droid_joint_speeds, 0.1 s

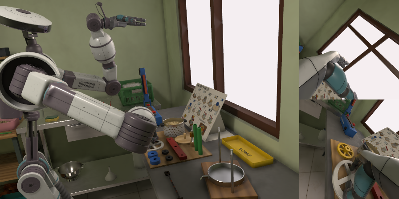R joints 69 46 -91 119 30 -54 43, 550 -49 11, 8 -8 -99, 74 67 0, 23, tips 23 28 133, 25 88 135, 9 54 92. L joints 74 16 -16 134 17 -110 112, 609 95 721, 71 -68 -17, -69 -72 3, 119, tips 21 14 152, 30 -130 154, 6 -130 154. Torso joints 556. Base. Camera 109 -1245 631, 35 90 -26, 92 -38 -11

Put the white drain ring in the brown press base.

[0.00, 0.00, 0.00, 0.01, -0.01, -0.01, 0.00, 0.81, 0.000, 0.000, 0.000, 0.000, 0.000, 0.000, 0.000, 0.000, 0.000, 0.01, 0.00, 0.01, 0.01, 0.01, -0.01, 0.00, 0.00, 0.000, 0.000, 0.000, 0.000, 0.000, 0.000, 0.000, 0.000, 0.000, -0.002, 0.000, 0.000, 0.00]
